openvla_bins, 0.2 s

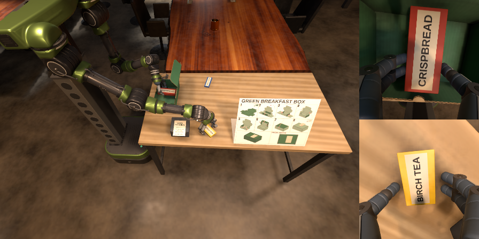R 188 64 1154, 13 62 77, -80 53 -29, 68, tips 0 -41 145, 12 44 146, -12 44 146. L -120 -221 1303, 32 56 76, -11 82 -56, 51, tips 0 41 145, 12 -26 147, -12 -27 146. Base. Camera 1817, -7 -56 -82

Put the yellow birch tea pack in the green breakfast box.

128 127 128 128 128 128 119 128 130 128 128 126 128 128 127 128 130 138 143 128 128 128 72 128 128 128 128 128 128 128 128 128 128 128 128
